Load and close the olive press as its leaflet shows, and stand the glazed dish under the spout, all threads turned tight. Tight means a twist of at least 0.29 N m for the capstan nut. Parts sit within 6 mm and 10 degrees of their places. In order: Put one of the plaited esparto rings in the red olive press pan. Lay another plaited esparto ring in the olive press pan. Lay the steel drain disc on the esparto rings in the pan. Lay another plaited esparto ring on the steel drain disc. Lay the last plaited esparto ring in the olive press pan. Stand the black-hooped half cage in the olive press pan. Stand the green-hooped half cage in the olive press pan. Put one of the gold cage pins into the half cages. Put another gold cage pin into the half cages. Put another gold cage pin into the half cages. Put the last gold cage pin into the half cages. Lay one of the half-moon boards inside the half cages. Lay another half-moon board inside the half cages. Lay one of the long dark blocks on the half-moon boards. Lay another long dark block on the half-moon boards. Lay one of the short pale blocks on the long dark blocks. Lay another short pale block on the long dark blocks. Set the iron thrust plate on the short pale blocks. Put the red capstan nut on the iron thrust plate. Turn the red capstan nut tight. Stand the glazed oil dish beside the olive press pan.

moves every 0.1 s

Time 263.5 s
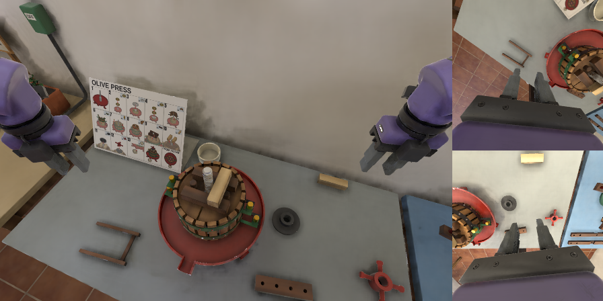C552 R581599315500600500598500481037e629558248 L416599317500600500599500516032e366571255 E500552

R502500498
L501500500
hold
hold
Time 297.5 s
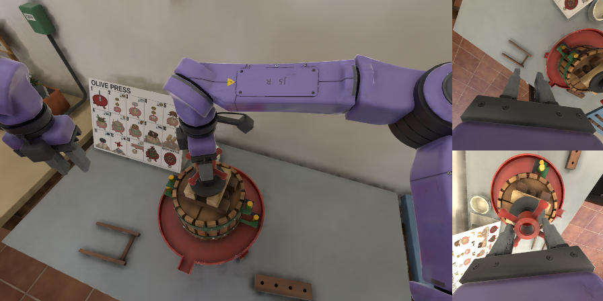C552 R486605322501600500515500401058e567545302 L416599317500600500599500516032e366571256 E500552

R499480510
R498490517500500500460
R497497523500500500460
R496500525500500500460
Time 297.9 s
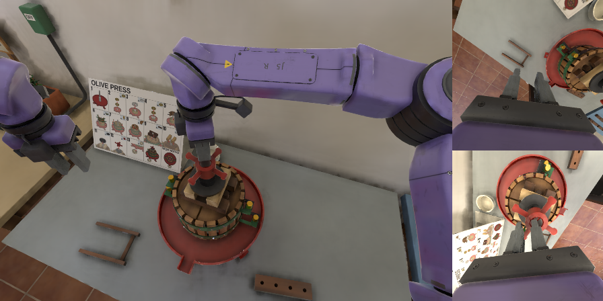C552 R485601328500600500516500401006e565543302 L416599317500600500599500516032e365571255 E500552

R496505521500500500482
R497511516
R499518509
R501520504
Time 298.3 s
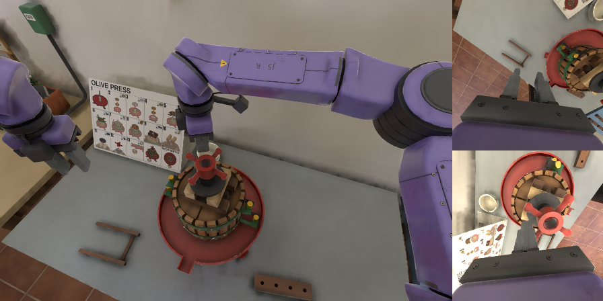C552 R484605334501600500516500401000e562545303 L416599317500600500599500516032e365571255 E500552

R507515501
R513507500
R523501496
R529500489
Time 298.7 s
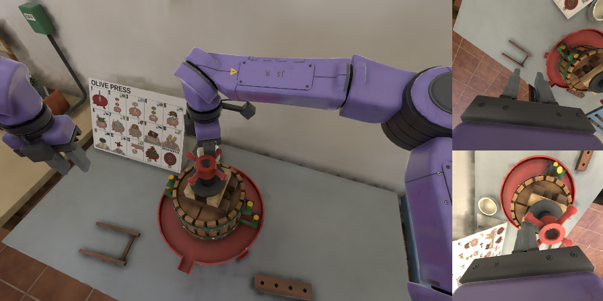C552 R490608333500600500516500401000e566547303 L416599317500600500599500516032e366571255 E500552

R531500477
R527501465
R513501455
R496501450
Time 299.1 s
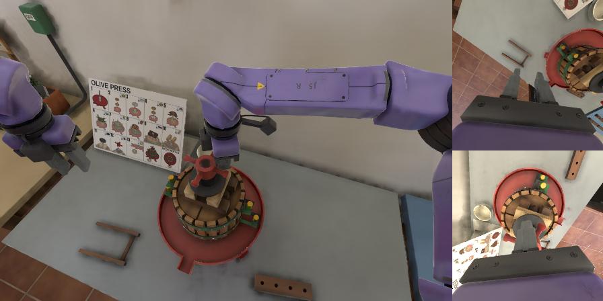C552 R496608321500600501515501401000e577546300 L416599317500600500599500516032e365571255 E500552

R473500456
R456500470
R448501494
R450501515
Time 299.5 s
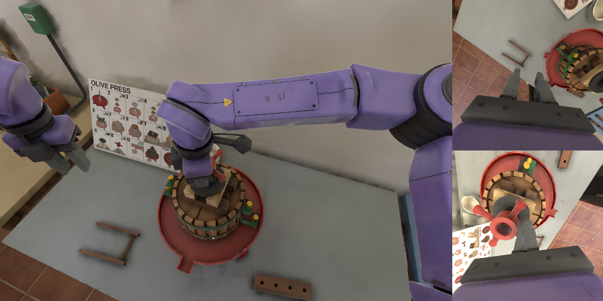C552 R482608313501600500516500401000e567546303 L416599317500600500599500516032e365571256 E500552

R464501536
R481501548
R506501551
R526501546
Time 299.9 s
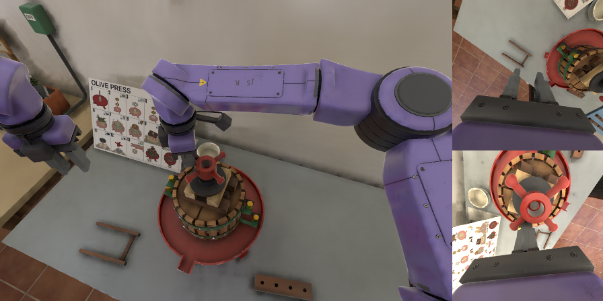C552 R477609328501600499516499401000e556547304 L416599317500600500599500516032e366571256 E500552

R544501529
R552501509
R550501485
R540500466
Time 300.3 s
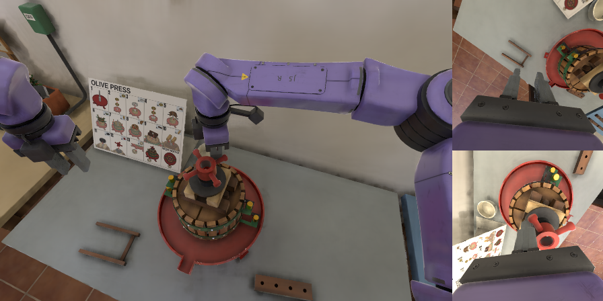C552 R494609330500600500516500401000e571547302 L416599317500600500599500516032e365571255 E500552

R519500452
R498501448
R474501454
R458501468
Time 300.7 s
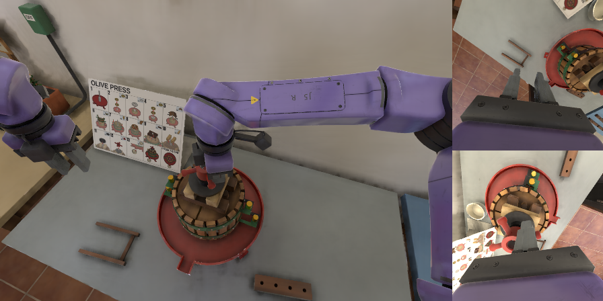C552 R492610314500600501515501401000e576546301 L416599317500600500599500516032e365571255 E500552

R449501491
R449501513
R462501534
R479501547
